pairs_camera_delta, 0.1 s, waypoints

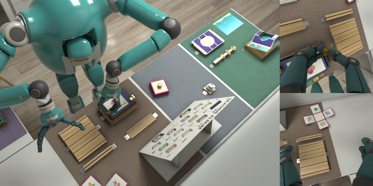R -321 193 1046, 25 88 41, -86 39 -32, 126, tips 0 -93 133, 12 92 135, -12 91 135. L -150 85 1210, -17 81 57, -92 7 -39, 9, tips 0 13 144, 12 -13 146, -12 -14 145. Base. Camera 2016, 6 -49 -87

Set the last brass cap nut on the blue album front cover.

R: position x=+0 y=+0 z=+0 rotation rx=+0.2 ry=+0.1 rz=+0.0 thumb thumb_x=+0 thumb_y=-1 thumb_z=+0 index index_x=+0 index_y=+0 index_z=+0 middle middle_x=+0 middle_y=+0 middle_z=+0 | L: position x=-2 y=-7 z=+0 rotation rx=-1.6 ry=-3.6 rz=-3.6 grip=-9 thumb thumb_x=+0 thumb_y=-17 thumb_z=-8 index index_x=+0 index_y=+15 index_z=-6 middle middle_x=+0 middle_y=+15 middle_z=-7 | base forward=+0 left=+0 turn_left=+0.0
